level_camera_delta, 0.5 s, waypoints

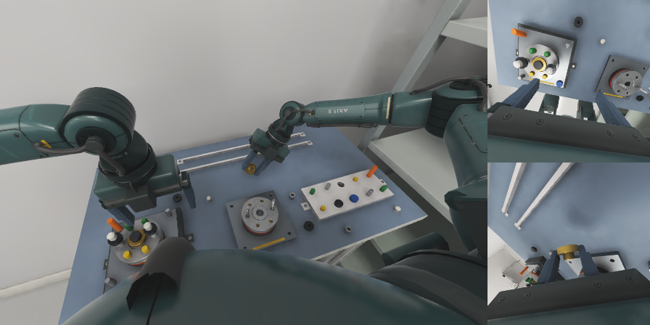R 24 463 393, -52 83 -20, 85 52 -8, 37. L -161 341 184, 0 100 0, 95 -1 31, 107. Base. Camera 531, 0 74 67, 100 0 0

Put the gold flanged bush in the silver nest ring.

R502500500535479500463 L500500500 B500500500
